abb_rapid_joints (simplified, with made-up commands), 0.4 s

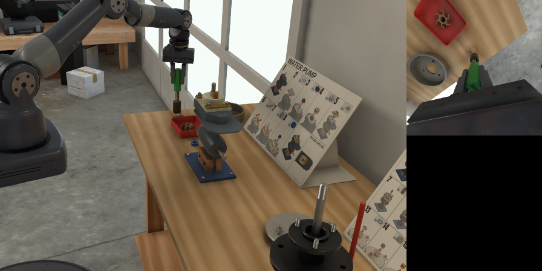R joints -21 68 33 0 79 145, 666 232 137, -1 0 -100, -83 56 1, 25. Torso joints 501. Base. Camera -101 -1210 700, 47 77 -43, 86 -51 4
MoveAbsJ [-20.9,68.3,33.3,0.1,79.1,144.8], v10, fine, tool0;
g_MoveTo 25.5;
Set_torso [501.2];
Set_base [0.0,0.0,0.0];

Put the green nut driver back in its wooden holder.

MoveAbsJ [-20.9,68.9,33.7,0.1,78.1,144.8], v20, fine, tool0;
g_MoveTo 0.0;
Set_base [0.1,-0.2,0.0];
